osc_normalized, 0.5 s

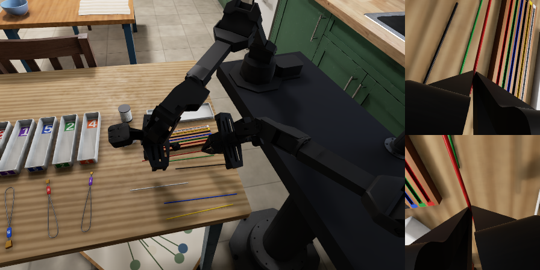R 547 -175 51, 26 -21 -94, 7 98 -20, 1. L 384 -159 49, 50 -41 -76, -7 -89 44, 2. Camera 561 249 608, -25 -62 -74, -95 32 5

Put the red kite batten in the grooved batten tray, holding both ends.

[-0.150, -0.275, -0.052, -0.355, 0.036, 0.032, 1.00, -0.150, -0.288, -0.024, -0.438, 0.040, 0.023, 1.00]
